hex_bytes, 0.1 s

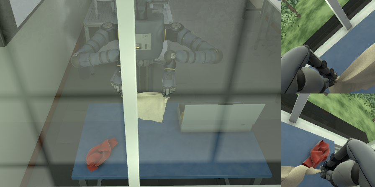R -122 961 1279, 0 100 0, -35 0 -94, 0, tips 16 41 125, 21 51 126, 5 40 122, -10 43 56, -22 42 51. L 127 982 1278, 0 100 0, 10 0 99, 0, tips 12 -40 125, 24 -46 124, 6 -51 126, -10 -43 56, -22 -41 51. Base. Camera 1272, -1 60 80, 100 2 0

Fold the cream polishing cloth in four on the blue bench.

800800800800800800FFF800800800800800800800800800800800800800800800800800800800800800FFF800800800800800800800800800800800800800800800800800800
